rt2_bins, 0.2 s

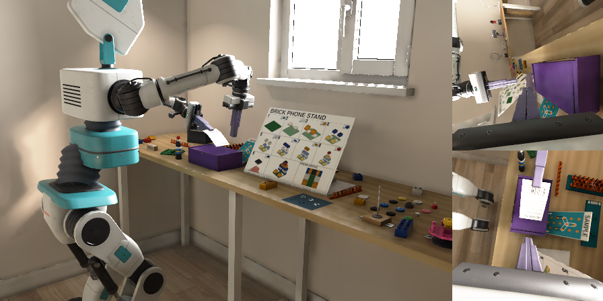R 553 -140 160, 0 20 -98, 100 1 0, 0. L 553 25 153, 1 -94 -34, -1 34 -94, 0. Base. Camera -599 -1511 480, 62 76 -21, 78 -63 1

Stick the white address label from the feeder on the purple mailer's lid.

0 128 128 128 128 128 128 255 128 128 128 128 128 128 254 128 128 128
